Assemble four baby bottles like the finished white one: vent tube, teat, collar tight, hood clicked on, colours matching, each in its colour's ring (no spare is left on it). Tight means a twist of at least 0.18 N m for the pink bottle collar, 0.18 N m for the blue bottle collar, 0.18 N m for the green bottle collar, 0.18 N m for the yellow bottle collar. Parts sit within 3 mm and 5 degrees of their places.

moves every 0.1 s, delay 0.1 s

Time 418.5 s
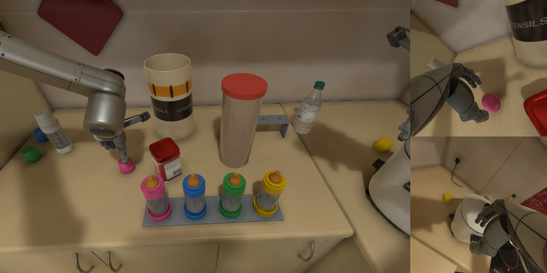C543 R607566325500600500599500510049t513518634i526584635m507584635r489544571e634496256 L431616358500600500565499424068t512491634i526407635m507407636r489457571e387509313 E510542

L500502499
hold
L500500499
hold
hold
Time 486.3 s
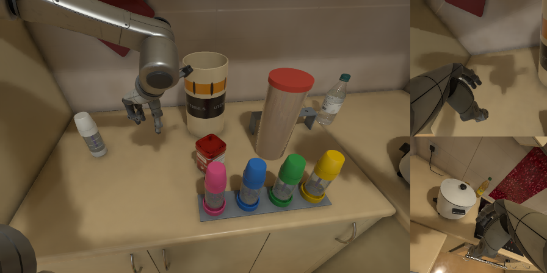C543 R619551309500600500600500495062t512511634i525590636m507590635r489543571e635493235 L452590365501600499582499442062t512489634i526410635m506410635r489457571e399503324 E518542

L459480507501498501500e469499475
L466483505501498501500e475502480
L474487504e483503486
L483491503500498501500
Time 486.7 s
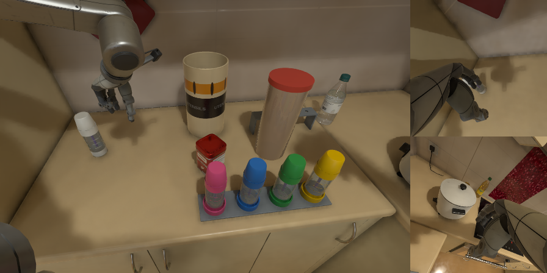C543 R619551309500600500600500495062t512511634i525590636m507590635r489543571e635493235 L437582368501600500583500445062t512489634i526410635m506410635r489457571e386503314 E518542

L490495501
L494498500
hold
hold
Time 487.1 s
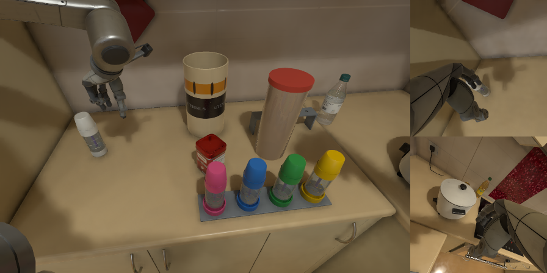C543 R619551309500600500600500495062t512511634i525590636m507590635r489543571e635493235 L433581369500600500584500446062t512489634i526410635m506410635r489457571e384504312 E518542

hold
hold
hold
L501499499
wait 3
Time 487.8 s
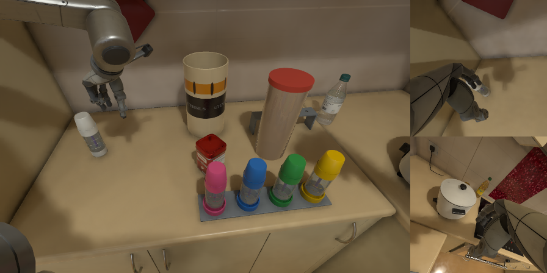C543 R619551309500600500600500495062t512511634i525590636m507590635r489543571e635493235 L434581369500600500584500446062t512489634i526410635m506410635r489457571e385504312 E518542

L500499498
hold
hold
hold
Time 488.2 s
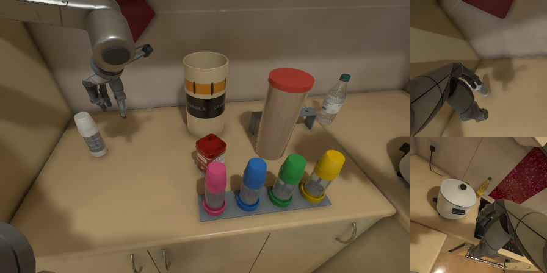C543 R619551309500600500600500495062t512511634i525590636m507590635r489543571e635493235 L434581368500600500584500446062t512489634i526410635m506410635r489457571e385504312 E518542

hold
hold
hold
hold
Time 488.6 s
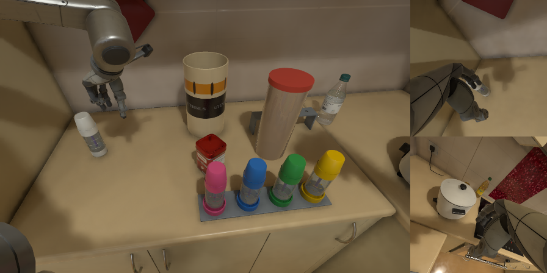C543 R619551309500600500600500495062t512511634i525590636m507590635r489543571e635493235 L434581368500600500584500446062t512489634i526410635m506410635r489457571e385504312 E518542

done
